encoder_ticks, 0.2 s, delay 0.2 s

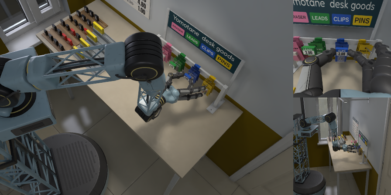R joints 23 68 8 114 -41 -85 84, 809 -38 1026, 93 36 -4, 36 -93 0, 33, tips 0 -30 176, 30 103 172, 0 26 178, -30 106 171. Torso joints 705. Base. Camera 303 -620 2087, 23 45 -86, 92 -39 4
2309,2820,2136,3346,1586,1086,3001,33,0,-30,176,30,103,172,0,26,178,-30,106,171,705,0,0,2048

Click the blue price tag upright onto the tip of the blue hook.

2307,2821,2138,3339,1590,1092,3002,18,0,-22,174,30,97,176,0,13,174,-30,99,175,705,0,0,2048
